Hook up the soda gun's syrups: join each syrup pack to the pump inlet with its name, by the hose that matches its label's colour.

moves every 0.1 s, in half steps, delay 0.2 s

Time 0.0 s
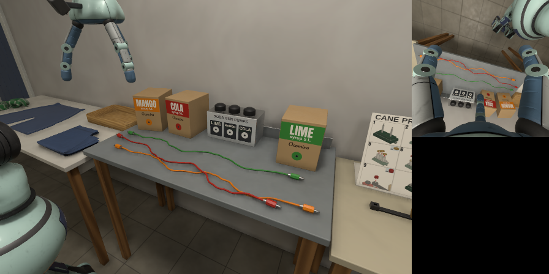C526 R451516369499600500426500567142t500418647i571541647m429541647e367467376

hold
B502498502
B507493506
B513487512
B520480519
B526475524
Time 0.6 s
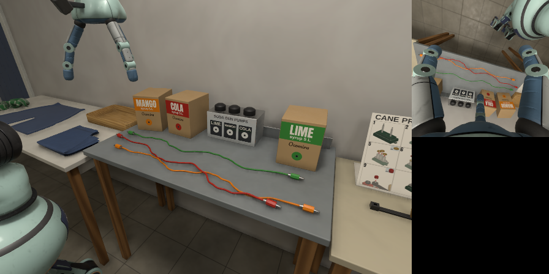C526 R453515370500600500425500566142t500418647i571541647m429541647e368467376

B530470528
B532468530
B534467531
B534468531
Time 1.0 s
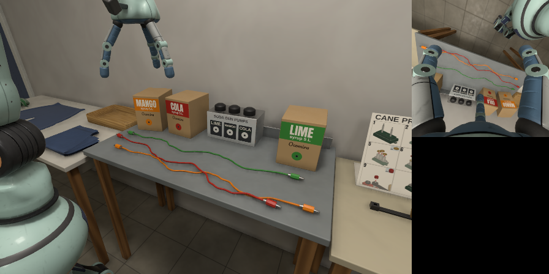C526 R467516377499600500421500561142t500418647i571541647m429541647e382467377

B532469529
B529472527
B524477523
B518482518
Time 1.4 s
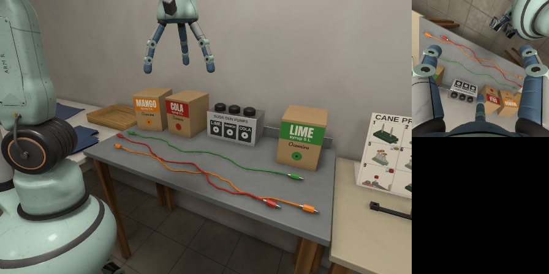C526 R489516389499600500415500553142t500418647i571541647m429541647e402467381

B512487512
B506493506
hold
hold
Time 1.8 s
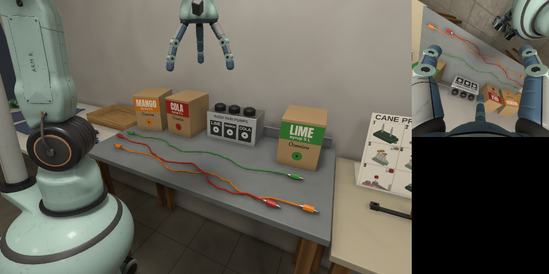C526 R499516396499600499412500548142t500418647i571541647m429541647e414467383

hold
hold
hold
hold
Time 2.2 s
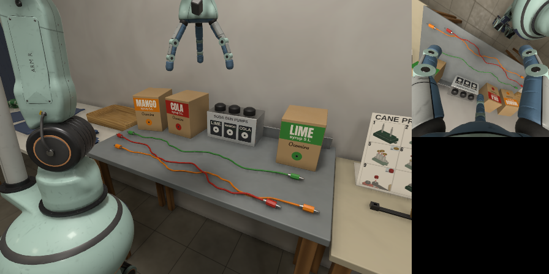C526 R498516396499600500412500548142t500418647i571541647m429541647e414467384

hold
Rt500504500i497498500m503498500
Rt500513503i486492504m514492504
Rt500536507i476486506m524486506
Rt500536505i476486504m524486504
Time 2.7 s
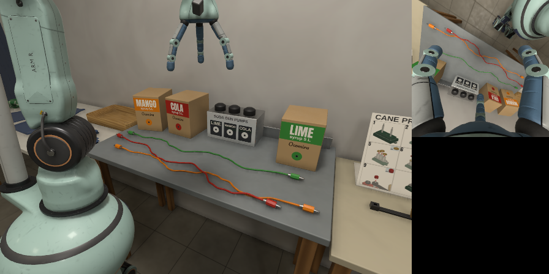C526 R498516396499600500412500548142t500421647i568539647m432539647e414467384

Rt500538501i476486502m524486502
Rt500541491i476486499m524486499
Rt500540484i476486496m524486496
Rt500538477i479488494m521488494
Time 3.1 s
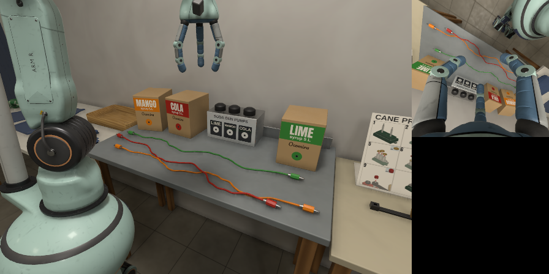C526 R498516396499600500412500548077t500460653i543525652m457525652e414467384

Rt500532471
Rt500525474
Rt500518478
Rt500510486
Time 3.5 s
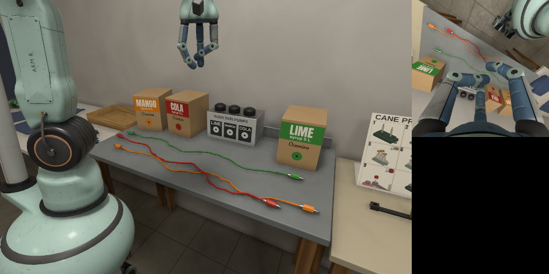C526 R498516396499600500412500548018t500511628i518510647m482510647e414467384

R498500501t500504490
R490506513
R479512528501500502500t500500495
R464522549502500503500
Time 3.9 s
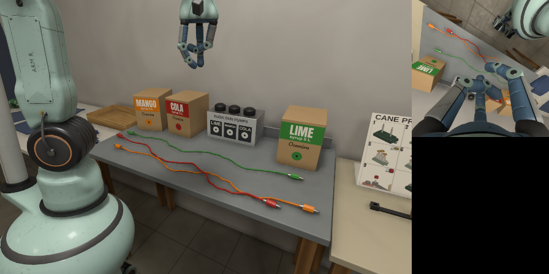C526 R498516396499600500412500548027t500528604i516509646m484509646e414467384

R450530567504500505500
R442536579504500505500t500499499
R440538583505500506500
R438542584505500506500
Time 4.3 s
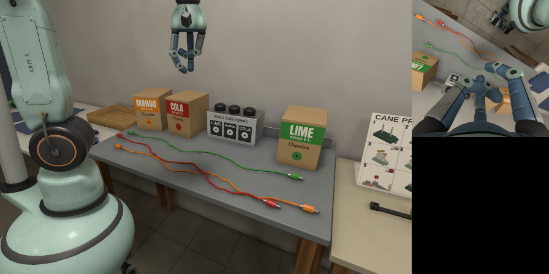C526 R491520406497600501412497548027t500528600i516509646m485509646e410467382

R438544581505500506500t500500501
R438546581505500506500
R440546583505500506500t500501501
R440548583505500506500t500501501
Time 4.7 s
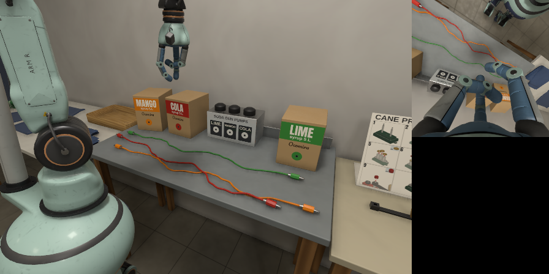C526 R478529424494600503413493548026t500528600i515509646m485509646e407466378

R441550582505500506500t500500502
R441550582505500506500
R440552580505500506500t500500501
R441552582505502506500
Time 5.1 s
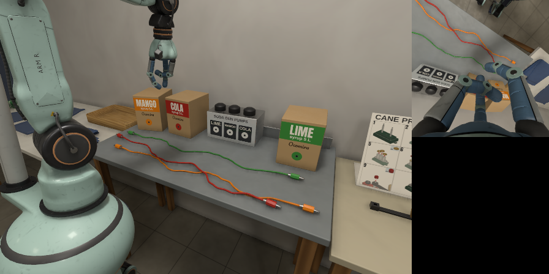C526 R464540442490599505413489548027t500529601i515509646m485509646e411466377

R441554582505502506500
R440554580505500506500
R442554579505500506500
R443556580505500506500
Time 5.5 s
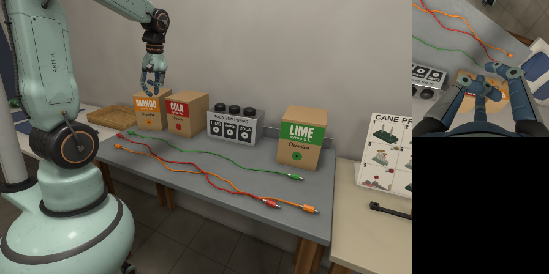C526 R450553461486599507414484548027t500529602i515509646m485509646e417467383

R443556580505500506500
R443556578505500506500
R443556578506500505500
R444558579506500505500
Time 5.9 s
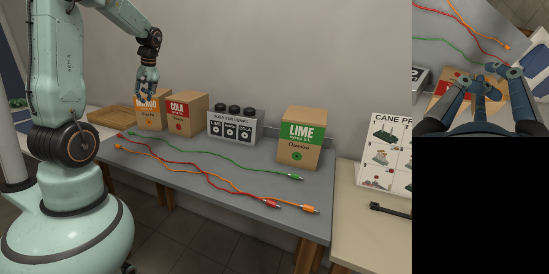C526 R437564478482598509414480547027t500529603i515509646m485509646e422469396

R444558579505500506500
R446560578505502506500
R446560578505502506500
R445562576505500506500
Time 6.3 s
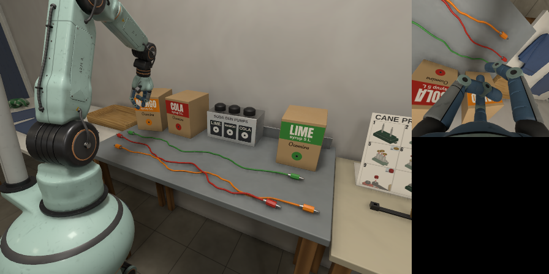C526 R424577495478597511415475546027t500529602i515509646m485509646e424475411

R445564576
R449564576505500504500
R448566577505500506500
R448566574505500506500
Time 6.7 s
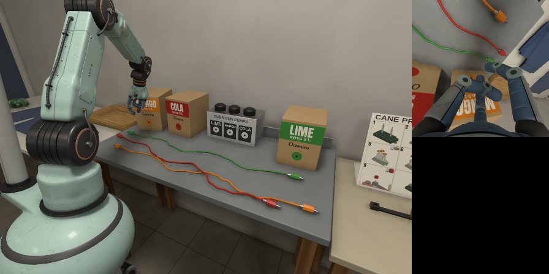C526 R412590512475596513416472546027t500529602i515509646m485509646e422484428

R453562568505502504500
R462550553505502504500
R475534536
R488518521
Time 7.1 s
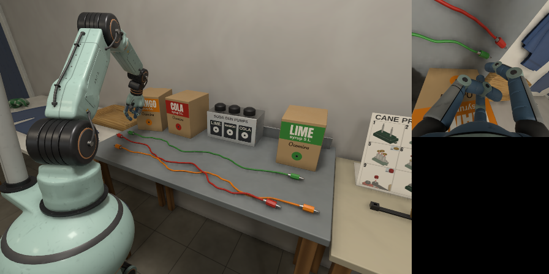C526 R401604527472595515417468546027t500529603i515509646m485509646e419497443

R496508511501500502500
R498504504
hold
hold
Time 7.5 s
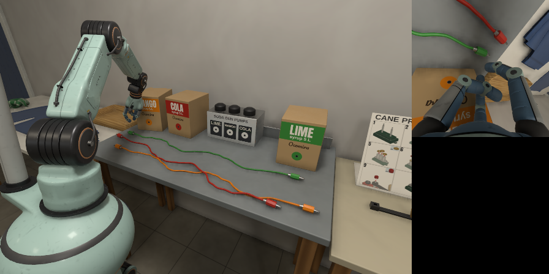C526 R398607531470594516418466545027t500529602i515509646m485509646e418502447

R501500502
hold
hold
hold
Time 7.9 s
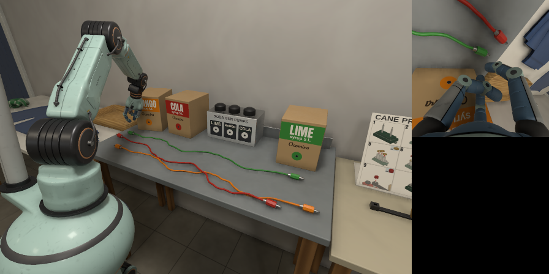C526 R398607531470594517418466545027t500528603i515509646m485509646e418502447

R501516494
R504534489
R509554486
R511566484
R508564487
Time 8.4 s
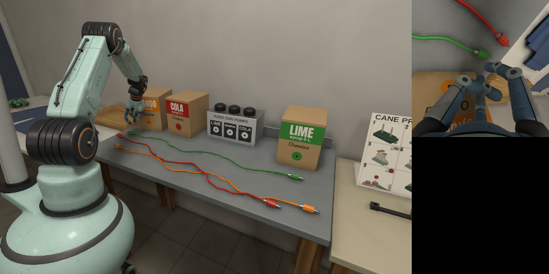C526 R399611530470594516418466545027t500529602i515509646m485509646e418503448

R504554492
R498536497
R492520503
R491508504
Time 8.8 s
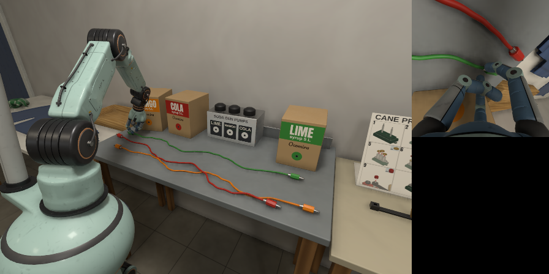C526 R400623527470594516418466545027t500529603i515509646m485509646e419508452

R492502503
hold
hold
hold
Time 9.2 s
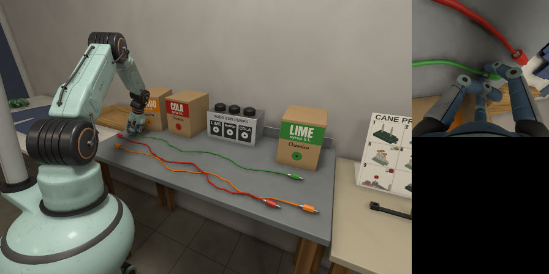C526 R399627528470594516418466545027t500529602i515509646m485509646e418510453

Ri493496501m507496501
Rm507496500
Ri493496500m507496500
Ri492495499m509495498
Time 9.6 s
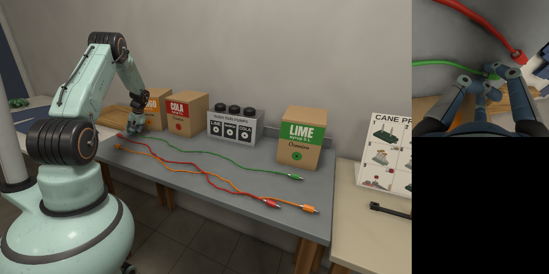C526 R399627528470594517418466545025t500529602i514508647m486508647e418510453

Ri490494497m510495497
Ri488493495m513495495
R501506502i485492492m514496493
Ri485493492m513498493
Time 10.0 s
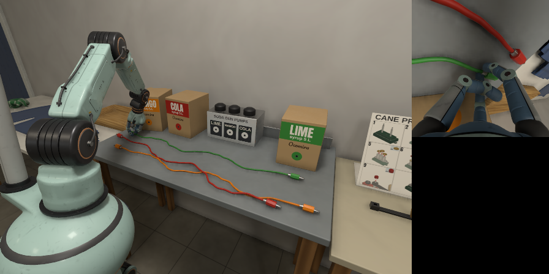C526 R399626528470594517418465545020t500528603i512506649m489504648e418510453

Rm511501494
Rm510503495
Rm511505495
Rt500499498m512506495
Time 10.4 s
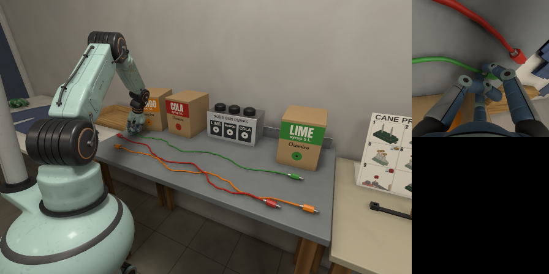C526 R398626528470594516418465545019t500528603i511505649m490504648e418510453

Rt500499498m514505494
Rt500499498m516503493
R500500500t500500499m518500492
R501492494m517498492
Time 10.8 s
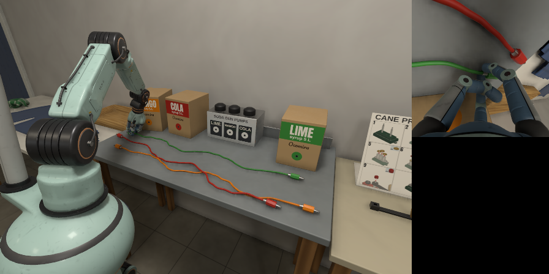C526 R399626528470594516418465545019t500528601i511505648m490508647e418510453

R500480480500502500500t500500501
R499468456500508500500m515496493
R499468428500514500500t500500502i485495492
R500474407499518498500t500501502i485495492m514495494
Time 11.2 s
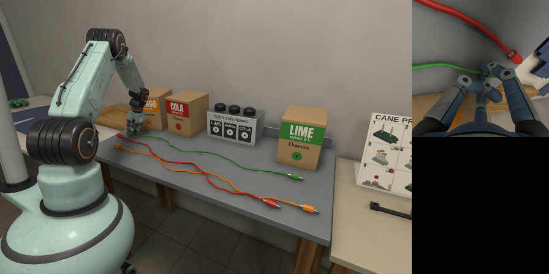C526 R399624526470594517418466546018t500528600i512503648m491507647e418508451

R509478396499520498500t500501501i485495492m514495493
R524478395500526500500
R540478403500530500500
R556476411497534500500
